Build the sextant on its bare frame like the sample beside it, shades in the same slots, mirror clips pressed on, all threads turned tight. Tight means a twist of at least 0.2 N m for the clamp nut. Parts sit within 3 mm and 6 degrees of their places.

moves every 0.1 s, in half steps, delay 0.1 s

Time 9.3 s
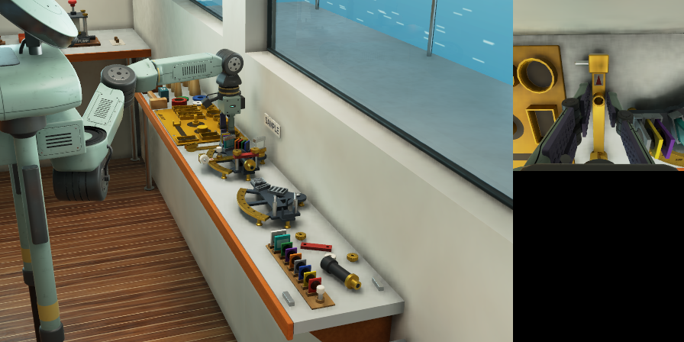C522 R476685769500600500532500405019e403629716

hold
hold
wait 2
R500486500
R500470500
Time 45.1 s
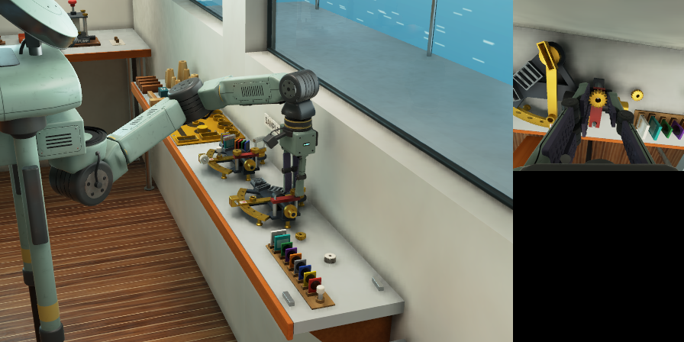C522 R521667638500600500536500407023e454631694

R502500501500622500500e498494499
R501500503500606500510
R501500503500526500508
R502500501500436500500
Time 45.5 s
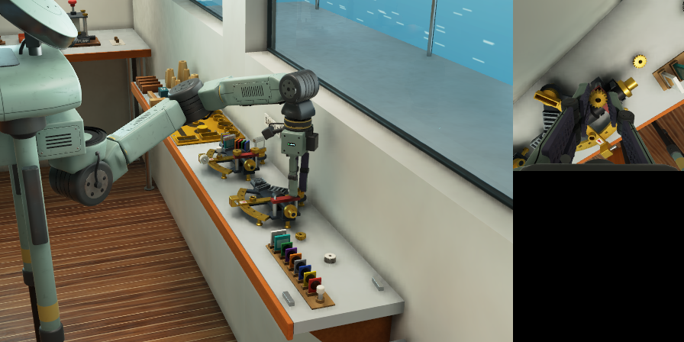C522 R521667639500600500461500408026e454631694

R500498500501386498500
R500498500501380498500e485460494
R500500500500378500500
R500500500500376500500
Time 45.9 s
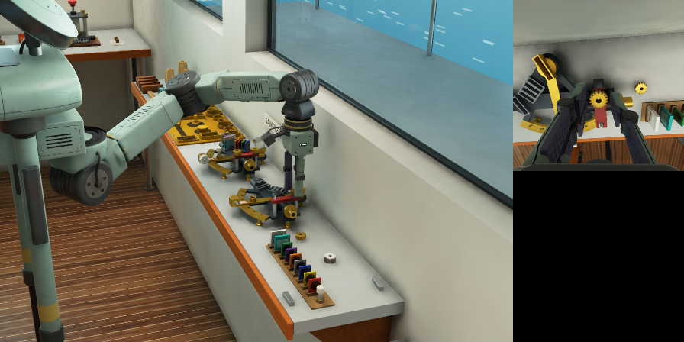C522 R521667639500600501536501407031e452626693

R500500500500378500500e494488498
R500500500500380500500
R500502500500380500500e497496501
R500500500501378498500e499500502
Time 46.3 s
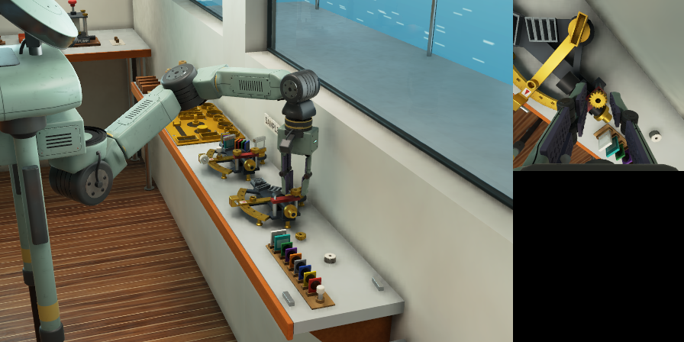C522 R521667639499600501595501469031e450622692

R500500500501378498500e498504503
R500500500500378500500e500502500
R500500500500380500500e500502500
R500500500501396498484e503508502
